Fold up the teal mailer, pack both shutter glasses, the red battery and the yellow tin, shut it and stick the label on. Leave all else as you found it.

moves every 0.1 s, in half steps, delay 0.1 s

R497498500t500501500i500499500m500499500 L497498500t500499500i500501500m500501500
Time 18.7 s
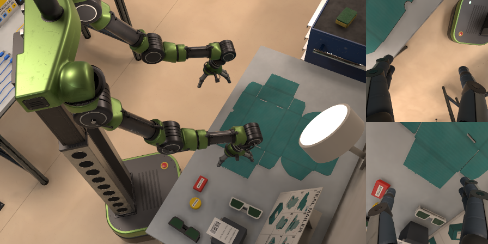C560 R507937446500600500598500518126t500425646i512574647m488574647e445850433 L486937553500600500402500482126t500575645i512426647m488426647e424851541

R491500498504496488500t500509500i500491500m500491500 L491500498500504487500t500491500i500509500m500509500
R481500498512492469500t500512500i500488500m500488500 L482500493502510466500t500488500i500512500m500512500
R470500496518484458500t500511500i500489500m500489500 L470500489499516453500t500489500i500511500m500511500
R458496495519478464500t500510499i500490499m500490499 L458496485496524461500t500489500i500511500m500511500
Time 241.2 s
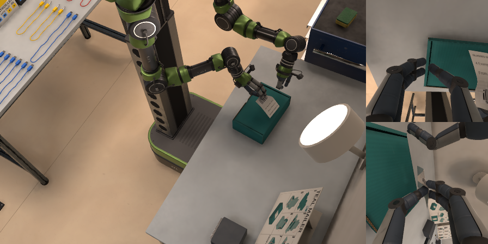C560 R541917517572547448538412473000t500495644i512506645m488506645e423878521 L567926536501600502442502419004t500511645i512490646m488490647e507875601

hold
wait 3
R496498499
hold
hold
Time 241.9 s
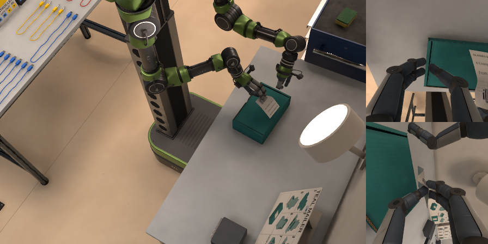C560 R540917516572547448538412473000t500495644i512506645m488506645e423878520 L567926536501600502442502419004t500511645i512490646m488490647e507875601

hold
R494522501 L491498495
R489544504502500501500 L485498490
R478558511503500505500 L481500485
R469554519507500508500 L478500480
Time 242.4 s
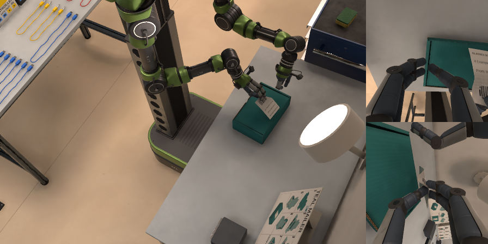C560 R539921517571547448539412473000t500495644i512506645m488506645e422878520 L566926535501600502442502419004t500511645i512490646m488490647e506875600

R467552522510500510500 L468506457
R471550520510500513500 L456512434
R479542514507500511500 L448516415
R485532509507500508500 L446516408
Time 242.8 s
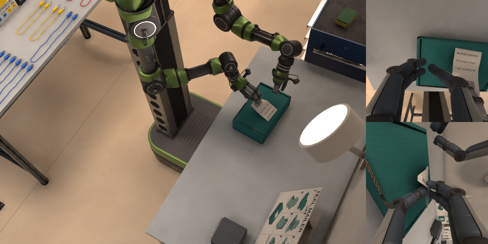C560 R535931520568554451544416468000t500495644i512506645m488506645e421878520 L560928527501600502442502419004t500511645i512490646m488490647e506874597

R489526507503500505500 L446518408
R491520505503500505500t500514494i500484491m500489495 L447516412
R493514505 L462510439497500500500
hold
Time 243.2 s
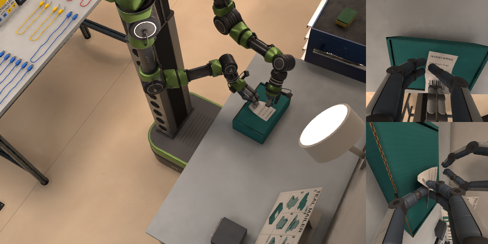C560 R533935521566558452547418467000t500495644i512506645m488506646e421878520 L551931511501600502442503419004t500511645i512490646m488490647e506873591

L493500492
Rt500516492i500481490m500486493
Rt500518489i500479488m500483491
Rt500516491i500481489m500486493
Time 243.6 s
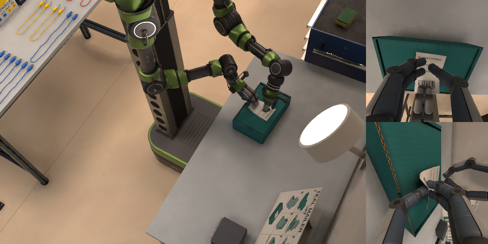C560 R533936521566558452547419466000t500495644i512507645m488506646e421878520 L550931509501600501442502419004t500511645i512490646m488490647e506873591

Rt500508496i500490495m500493497 L494512498500504500500
R500498500t500500501i500500501m500500501 L485538493500510500500
Rt500498500i500501500m500502500 L482554491500514500500
R500496500t500497500i500503500m500503500 L485552493
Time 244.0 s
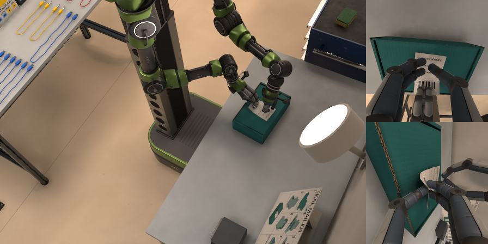C560 R533936521566558452547419466000t500494645i512508646m488507647e421878520 L549935508501600501439502421004t500511645i512490646m488490647e506872590

Rt500496499i500504499m500504499 L491536498
R499494502t500491500i500507500m500508500
Rt500489501
R500496500t500490501i500504501 Lt500502501i500500501
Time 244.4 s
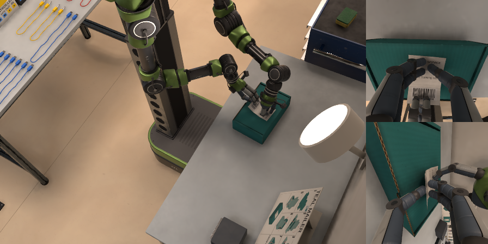C560 R533935521566558452547418466004t500490644i512511645m488511646e422878520 L548938507502600500437501423002t500509644i512490646m488490646e507872589

R500496500t500493501i500502501
Lt500503502
hold
Lt500504502
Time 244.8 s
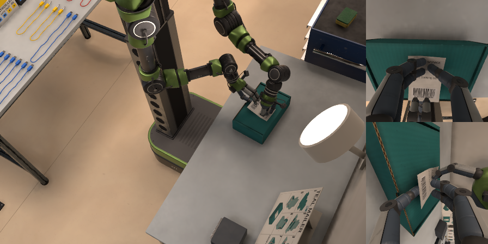C560 R533935521566558452547418466019t500479646i512516647m488516646e422878520 L548938507502600500437501423002t500509644i512490646m488490646e507872589

Rt500501500
Li500500502
Rt500502500 Lt500505503m500500501
R495496503t500502500
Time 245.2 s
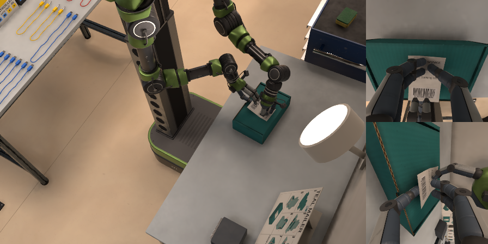C560 R533935521566558452547418466019t500480646i512516647m488516646e422878520 L548938507502600500437501423002t500510645i512490646m488490646e506872589

R489496507t500502500
R483496512t500502500 Lt500506502
R473498517t500502499
R467498522t500502499 Li500499501
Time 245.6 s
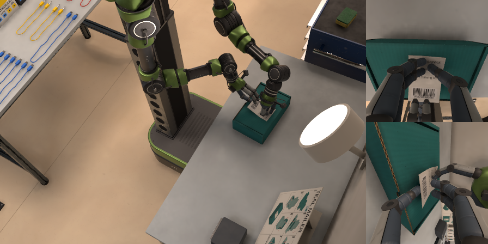C560 R532934522566558452547418467017t500482647i512516647m488516646e420878519 L548938507502600500437501423002t500510645i512491647m488491647e506872589

R463498524 Lm500499500
R463496527t500502498 Lt500506503
R464496525 Li500496502m500498501
Rt500502498 Lt500507504i500495502m500497501
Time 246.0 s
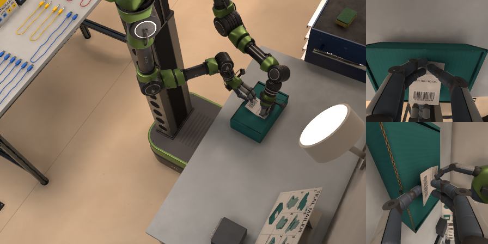C560 R528934524566557452547418467016t500482647i512516647m488516646e418878518 L547938507501600500436501423000t500510644i512493646m488492646e506872589

R482498513 Lt500508504
Rt500501499 Li500494502
Rt500499500 Lt500509504
Rt500499501 Li500494502
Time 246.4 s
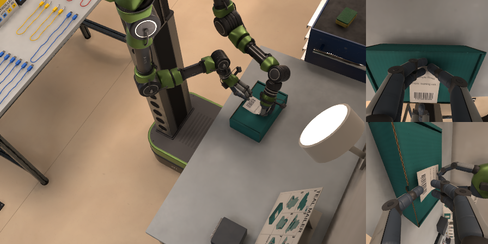C560 R524934527566558452547418467014t500484645i512516647m488516646e416877517 L547938507501600500436501423001t500509645i512492646m488491646e507872589

Rt500499501 Lt500510504
Li500494502m500498501
hold
R506502499 Lt500511504i500494502
Li500494502
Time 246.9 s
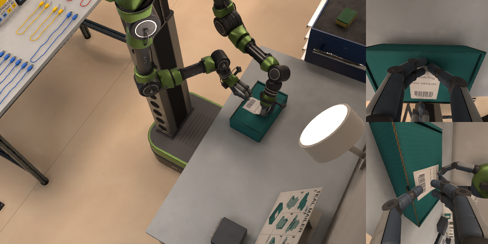C560 R524934527566558452547418466015t500483646i512516647m488516646e416877517 L547938507501600500436501423002t500509645i512491646m488490646e507872589

Lt500512504
Li500494502
L499520504m500498501
Lt500512504i500494502
hold
R492496491t500492500i500508500m500508500 L499508504
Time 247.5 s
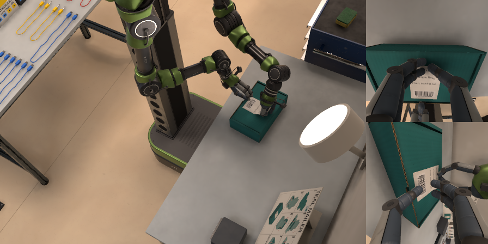C560 R525934527566558452547418466015t500483646i512516647m488516646e417877517 L547938507501600500436501423003t500510645i512490647m488490647e507872589

R476488476t500483500i500517500m500517500 L499488504t500513504
R458480453t500479500i500521500m500521500 L494478508
R438474433 L485480509500498500500i500499501m500501500
R428472420 L479486514500496500500t500497499i500503499
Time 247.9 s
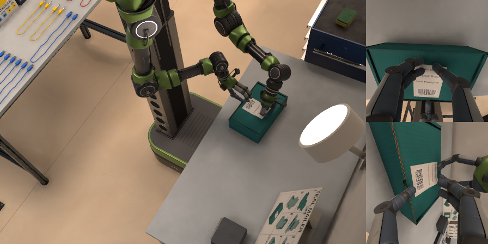C560 R520932520566558453548419466054t500464646i512534647m488534646e409876516 L547936508501600501437501423018t500522649i512485648m488489647e506873590

R425472414 L476494517t500491497i500505498m500501499
R426474413 L478498518500496500500t500490497
R428474414 L481500518500496500500
R441480430 L486502514
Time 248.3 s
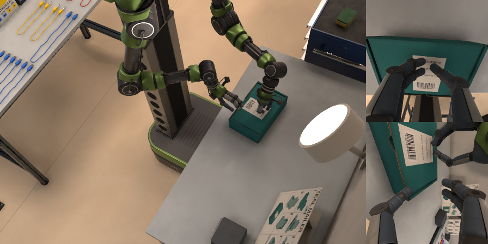C560 R507927506566558453548419466059t500461646i512537647m488538646e393871519 L543935511501600501438501421006t500513646i512489647m488490646e503874594

R462486457
L495500506
R495498496
hold
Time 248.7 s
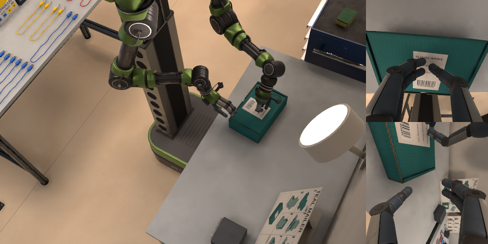C560 R502925500566558453547419466059t500461646i512537647m488538646e388869523 L542936512501600501439501421005t500512646i512490647m488490646e502875595

hold
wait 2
R498498503
R496498505 L497500500
hold
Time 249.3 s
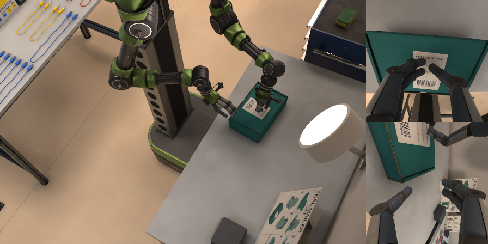C560 R502925500566558452547419466059t500461646i512537647m488538646e388869522 L542936512501600501439501421005t500512646i512490647m488490646e502875595

hold
L499498502
hold
hold
L498512496500504500500
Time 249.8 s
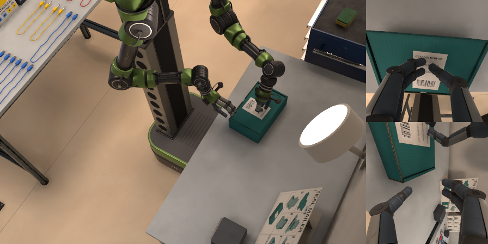C560 R502925500566558452547419466059t500461646i512537647m488538646e388869522 L542935512501600501439501421005t500512646i512490647m488490646e502875595

L495524491500506500500
L495528491500506500500
L494524498
L486516512
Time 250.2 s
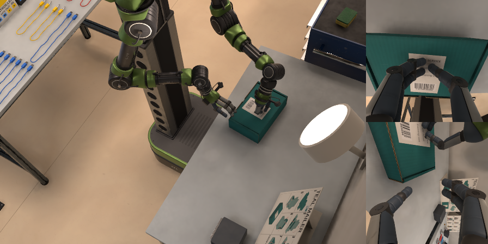C560 R502925500566558452547419466059t500461646i512537647m488538646e388869522 L541938510501600501437501423003t500510645i512490646m488490646e502874593

L473514524
R500500500 L460514534
L453514539t500503501
L451514543i500499501
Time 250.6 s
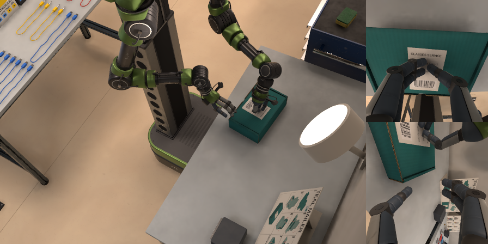C560 R502926500566558452547419466059t500461646i512537647m488538646e388869522 L537939513501600500437501423001t500508644i512491646m488490646e499876598

L451514543t500505502m500500501
L452512544i500498502
L453512542t500505502i500497502m500499501
L465512531t500505502
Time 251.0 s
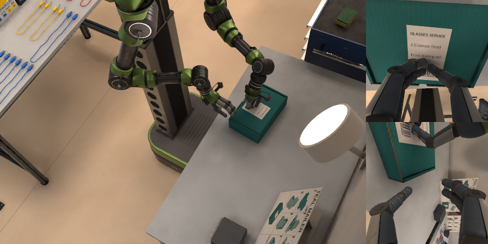C560 R502925500566558452547419466059t500461646i512537647m488538646e388869522 L530939520502600500437501423001t500510645i512492646m488491646e493877605

L478512521m500498501
Lt500505503i500496502
hold
Lm500498501
Li500496502
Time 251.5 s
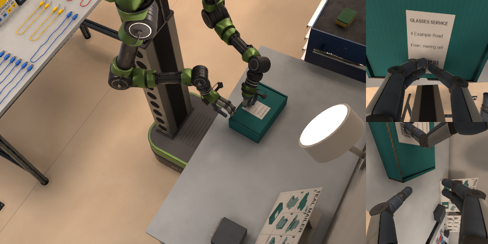C560 R502925500566558452547419466059t500461646i512537647m488538646e388869522 L528939521501600500437501423002t500510645i512491647m488490647e492878607

Lt500514502i500487502m500489501
Lt500524501i500477501m500480500
Lt500527500i500474500m500478499
L496512505t500525500i500477500m500481499
Lt500518500i500483500m500488499
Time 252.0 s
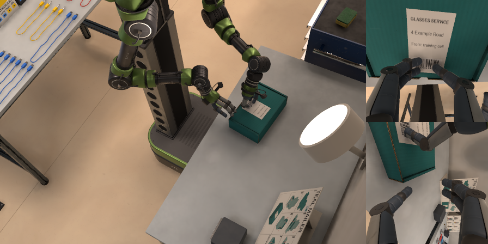C560 R502925501566558452547419466059t500461646i512537647m488538646e388869522 L528939522501600500437501423030t500524645i512478646m488476647e492878608

Lt500507500i500493500m500496499
Lt500486498i500510499m500512499
L499510504t500471493i500521496m500522496
Lt500465489i500526494m500525494
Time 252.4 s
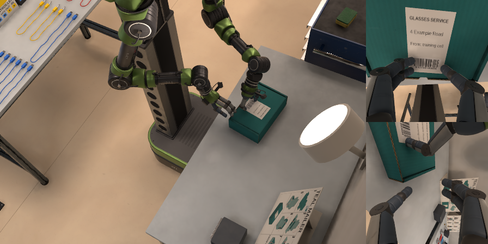C560 R502925500566558452547419466059t500461646i512537647m488538646e388869522 L527939521501600500437501423043t500531644i512470645m488472645e492878607

Lt500476491i500521495m500518495
Lt500514506i500490505m500490504
Lt500522510i500484506m500485506
Li500480506m500483506
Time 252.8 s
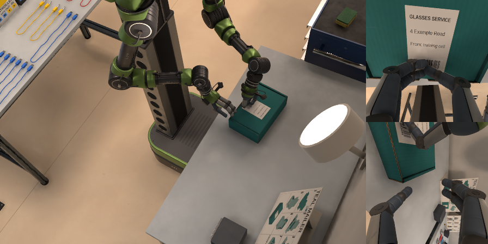C560 R502925500566558452547419466059t500461646i512537647m488538646e388869522 L527940521501600501437501423007t500512640i512489642m488487643e492878607

L499506504t500513504i500484504m500487503
L507510498t500511503i500487503m500490502
L521510486t500511503i500489503m500491502
L534510476t500510503i500490503m500493502
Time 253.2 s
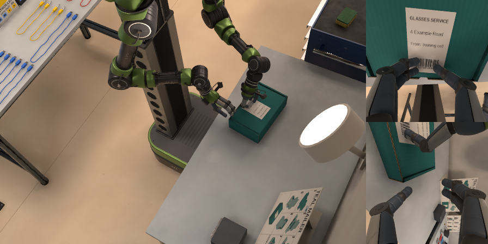C560 R502925501566558452547418466059t500461646i512537647m488538646e388869522 L528939521501600500437501423031t500523644i512475646m488474646e493877606

L542510470t500509502
L545512467m500498501
L547514466i500497501m500501500
L547514466m500502500
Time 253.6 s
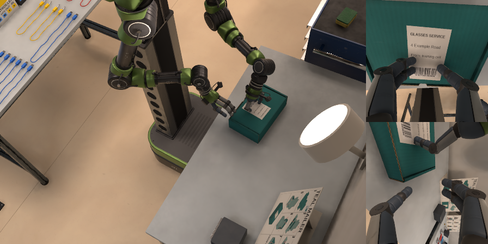C560 R501925501566558452547418466059t500461646i512537647m488538646e388869522 L534938516501600501437501423044t500530646i512470647m488469648e498876599

L546514468t500501501i500500501m500503500
L540514473t500500501i500501501m500503500
Lt500498500i500502501m500503499
Li500502501m500503499
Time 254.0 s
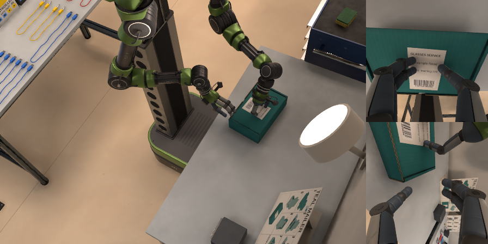C560 R501925501566558452547418466059t500461646i512537647m488538646e388869522 L540938511501600501437501423042t500530646i512471647m488472648e502874593

Lt500498500i500502501
Lt500497500i500503501
Lt500496500
R501500498t500496500i500504500m500504500 L504512501t500502500i500497500m500494500
R493492492t500490500i500511500m500510500 L503490502t500513500i500487500m500486500
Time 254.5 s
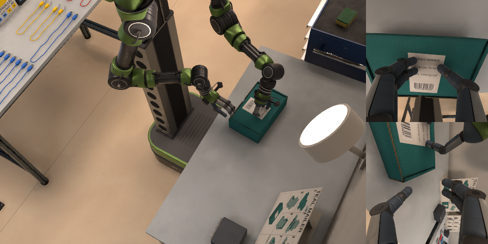C560 R502925501566558452547418466060t500461646i512538647m488538646e388869522 L541938510501600500437501423039t500529646i512472647m488474647e502874593

R484484485i500510500 L505466507t500519500i500480500m500483500
R477478481 L516450538t500520499i500481499
R471476482m500503500 L526446577t500507499i500493499
R468474482 L534452609500498500500t500499500i500501500
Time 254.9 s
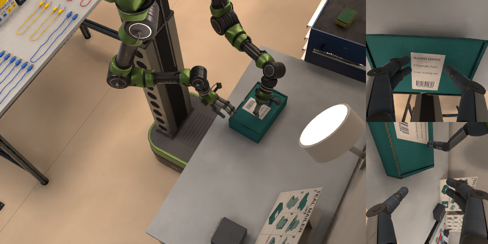C560 R499923498566558453547419466078t500452646i512547647m488547646e384867525 L543933513501600501437501423074t500548646i512454647m488458647e501875597

R468474482 L537456617500496500500t500496500i500503500m500499500
R469474481 L539458618501496498500
R472476480 L540460616503496500500
R472476478 L541460615503496500500
